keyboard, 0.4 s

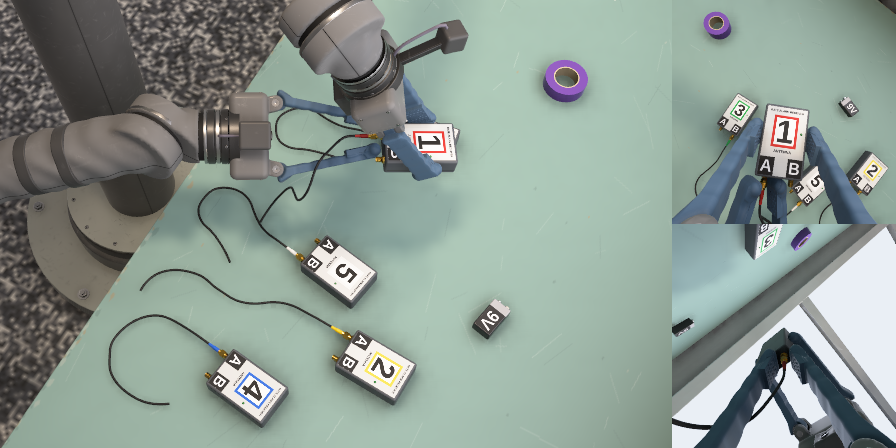R 42 913 557, 100 8 5, -1 -50 87, 16. L 105 907 545, 42 91 2, 5 0 -100, 53. Camera 1081, 0 90 44, 100 -1 0

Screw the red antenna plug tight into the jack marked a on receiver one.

R> x16 L> x10
